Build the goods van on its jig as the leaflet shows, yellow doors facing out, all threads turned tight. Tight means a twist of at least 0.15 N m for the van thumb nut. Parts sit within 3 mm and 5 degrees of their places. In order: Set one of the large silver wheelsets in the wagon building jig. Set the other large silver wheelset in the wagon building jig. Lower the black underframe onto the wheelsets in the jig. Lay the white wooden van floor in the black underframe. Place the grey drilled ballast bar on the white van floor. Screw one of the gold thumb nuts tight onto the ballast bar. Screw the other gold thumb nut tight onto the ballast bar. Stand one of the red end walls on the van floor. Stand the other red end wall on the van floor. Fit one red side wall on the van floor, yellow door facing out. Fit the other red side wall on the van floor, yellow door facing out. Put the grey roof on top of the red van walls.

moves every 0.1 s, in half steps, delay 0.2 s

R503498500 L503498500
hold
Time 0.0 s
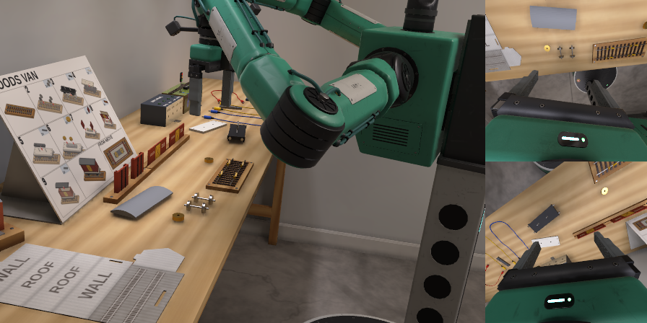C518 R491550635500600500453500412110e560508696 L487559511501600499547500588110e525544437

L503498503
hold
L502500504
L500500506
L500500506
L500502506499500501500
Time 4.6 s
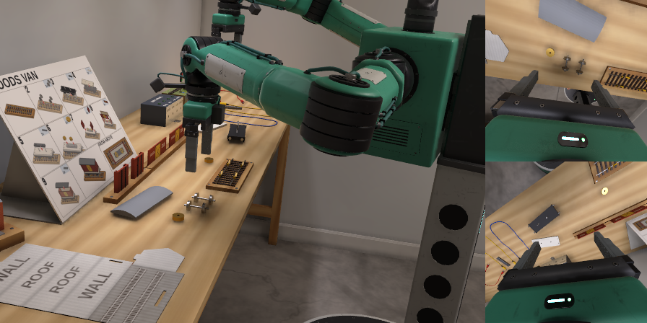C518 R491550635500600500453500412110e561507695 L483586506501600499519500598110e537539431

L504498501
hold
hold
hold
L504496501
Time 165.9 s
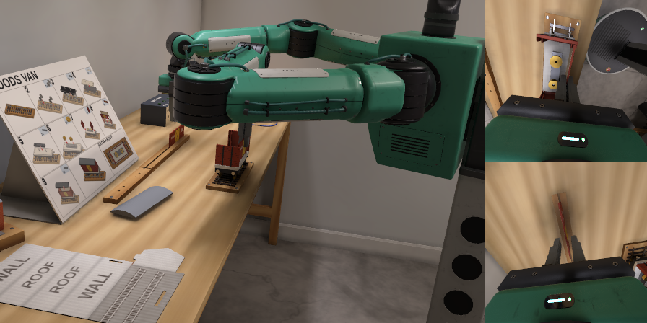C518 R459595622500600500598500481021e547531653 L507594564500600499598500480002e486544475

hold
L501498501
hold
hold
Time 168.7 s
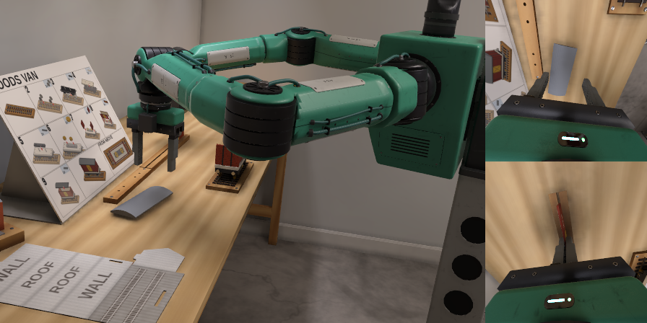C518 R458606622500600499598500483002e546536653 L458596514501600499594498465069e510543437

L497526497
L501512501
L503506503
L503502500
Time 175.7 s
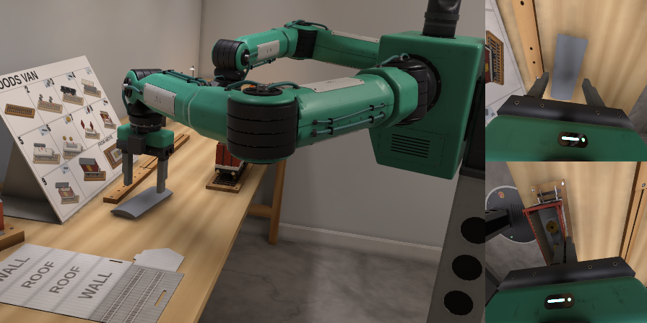C518 R495593566500600500402500518002e544532646 L455605511500600499593499464069e511545436

R503498500
hold
hold
R503498503
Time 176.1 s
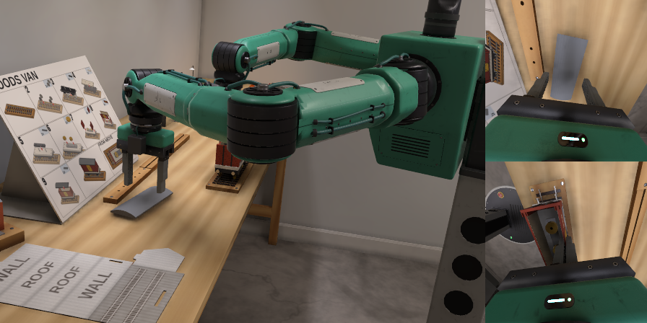C518 R495594566500600500402500518002e544532645 L455605511500600499593499464069e511545436

hold
hold
R503498500500500500513
hold
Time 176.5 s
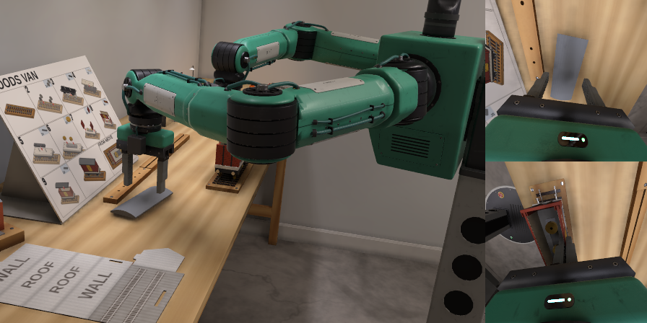C518 R495594566500600500402500518002e544532646 L455605511500600499593499464069e511545436

R504498501
hold
hold
R501478501 L503504500
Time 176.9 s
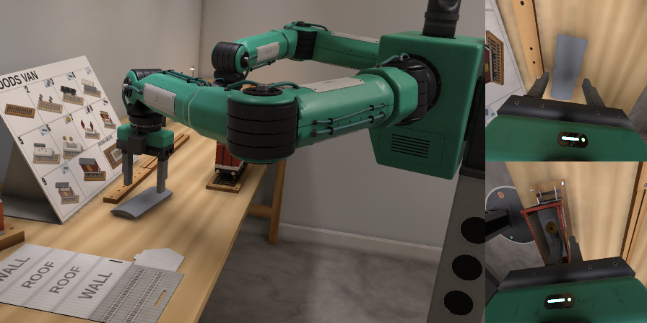C518 R495594566500600500402500518015e544532646 L455605511500600499593499464069e511545436

R501450501499502501500 L501516501
R494444527499508501500 L501526501
R482458565500514500500 L503530500
R472478593500520500500 L503528503
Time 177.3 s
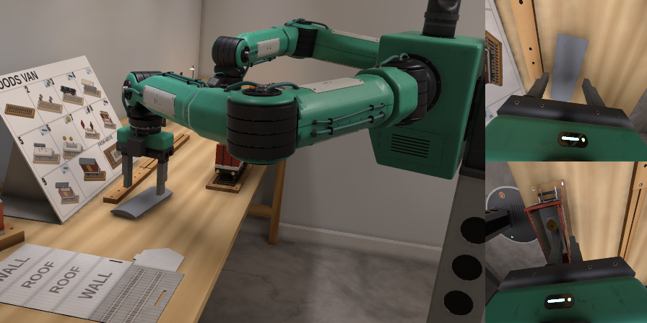C518 R495588566500600500402500518015e545529646 L455607511500600499593499464069e511545437

R470498601500524500500 L503522503
R471510597500524500500 L501512501
R472512590500522500515 L501502499500500500485
R478512575501518501500
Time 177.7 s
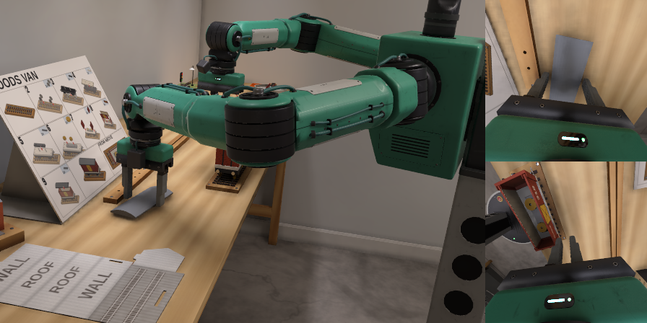C518 R488584587500600499406500535015e550528659 L455614511500600499593499464069e510547437

R483514561501512501500
R491512541500508500500
R495510526
R499508513501502501500
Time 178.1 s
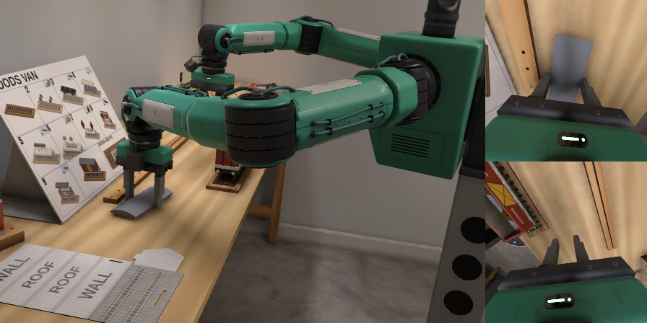C518 R483587602500600500411500546030e553530665 L455614511501600499593499463059e510547437

R502506504
R501502501500500500500
hold
hold
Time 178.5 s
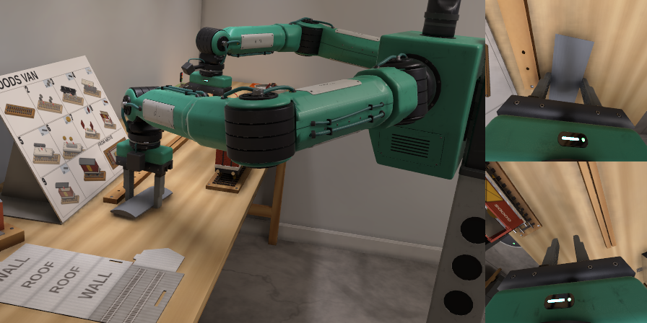C518 R482589605500600500412500547030e553531666 L455614511501600499593499463059e510547437

L504464501
L507426504500498500500
L516402515500496500500
R504498501 L526392528500494500500
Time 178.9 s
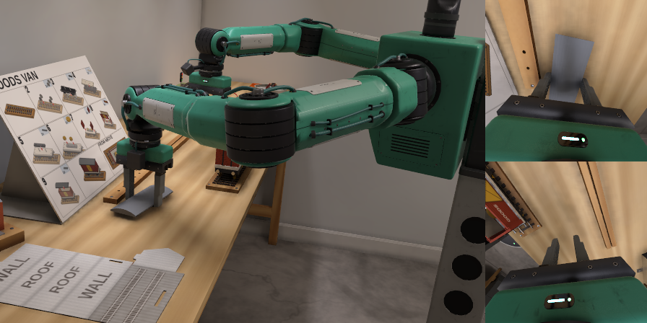C518 R481589605500600500412500547030e553531666 L455609511500600499593499464059e511545436

L542406546500492500500
L559426565500492500500e472484529
L570456581499494499500e465488536
L577478587499494499500e459494549
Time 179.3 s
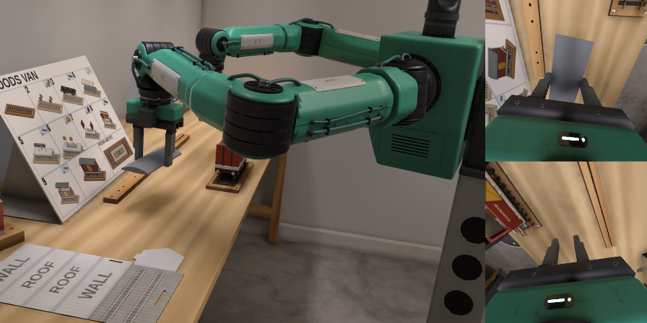C518 R482589605500600500412500547030e553531666 L462588519500600499595500469059e508542440

L581486592501492499500e457498553
L580486590501492499500e456498560
L581488592501492499500e455498573
L580490593500492500500e452494582
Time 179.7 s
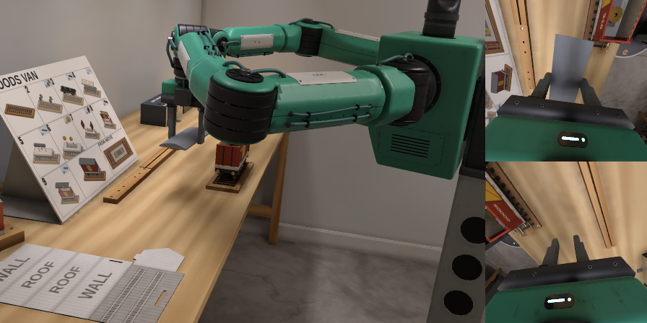C518 R482589605500600500412500547030e553531666 L478583538500600499597500474059e498540451

L575492586500494500500
L571498579501496499500
L557510562501496499500
L538522542
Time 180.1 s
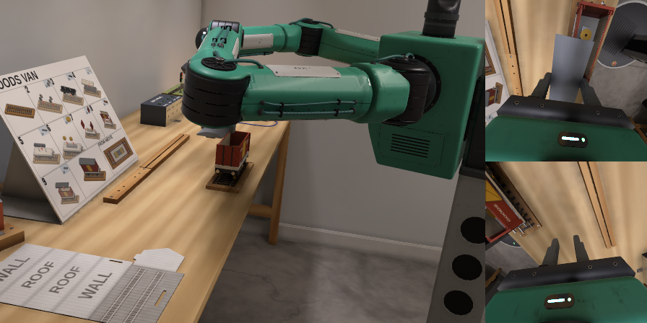C518 R482589605500600500412500547030e553531666 L494581558500600499598500479059e489539469

L519522521
L507516507
L504510501
L503506500
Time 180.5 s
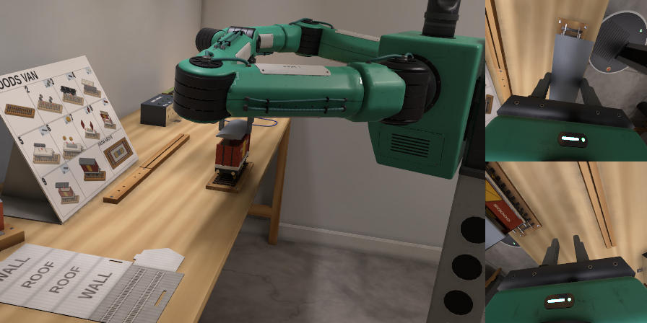C518 R482589605500600500412500547030e553531666 L501585566500600499598500481059e486542475

hold
hold
hold
L503500500500498500500
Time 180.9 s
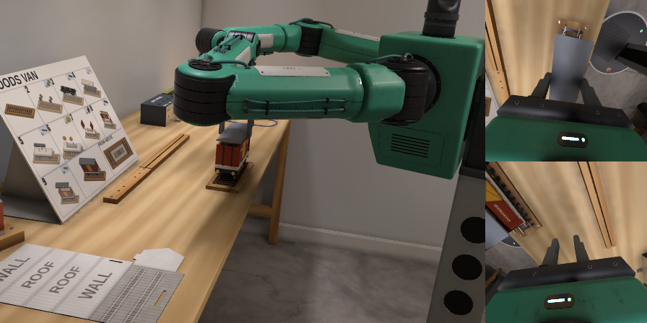C518 R482589605500600500412500547030e553531666 L501587566500600499598500481059e486542475

L501504501
L501506501
hold
L503502500
L503504500
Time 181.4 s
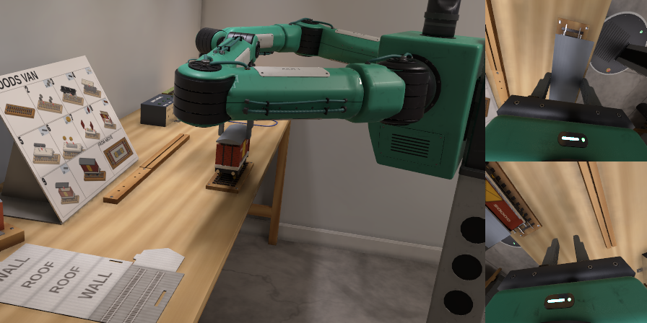C518 R482589605500600500412500547030e553531666 L501588566500600499598499482059e486543475

L503508500
L504508501
L504504501
L503498500
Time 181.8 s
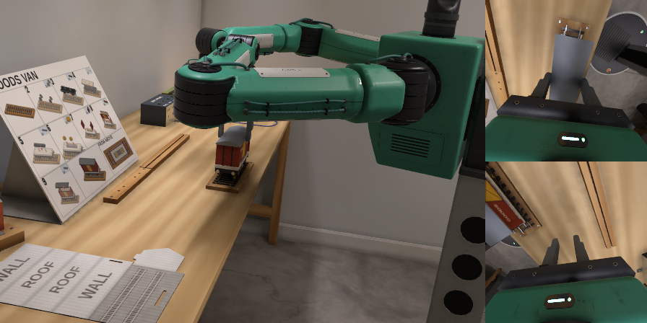C518 R482589605500600500412500547030e553531666 L501590566500600499598500482059e486544475

hold
hold
hold
hold
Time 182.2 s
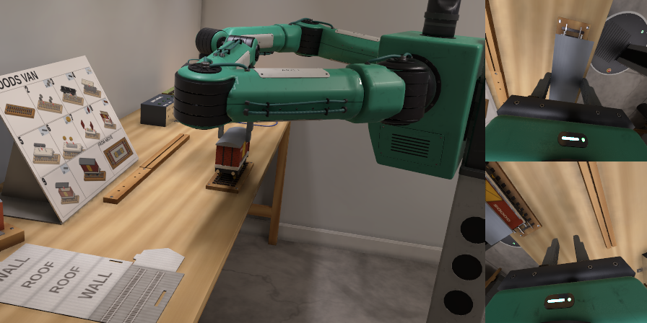C518 R482589605500600500412500547030e553531666 L501590566500600499598500482059e486544475

hold
L504498501500500500513
hold
hold
hold
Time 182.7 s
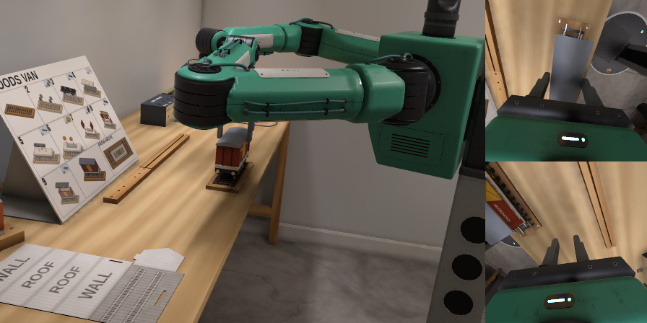C518 R482589605500600500412500547030e553531666 L501590566500600499598499482073e486544475

L501492501
L501474501
L503452494
L507432476
L508424457
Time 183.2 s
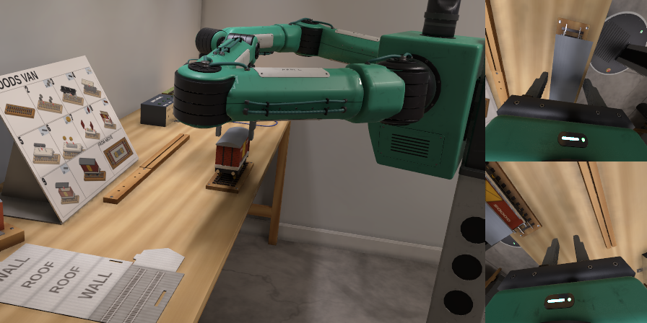C518 R482589605500600500412500547030e553531666 L501586566501600499598499481072e486541475

L509432447501500501500
L507444443
L507460449
L506472462
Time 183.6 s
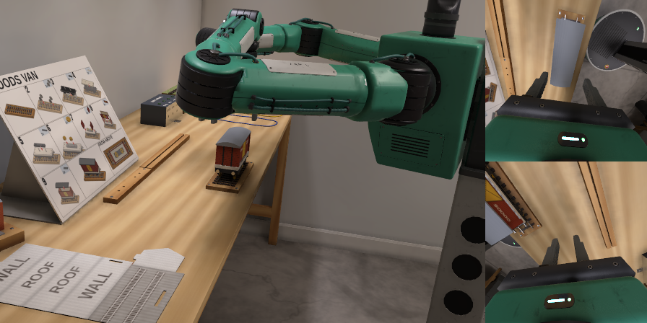C518 R482589605500600500412500547030e553531666 L502571556500600500598500482072e491536464

L505490477
L504502490
L503502497
hold
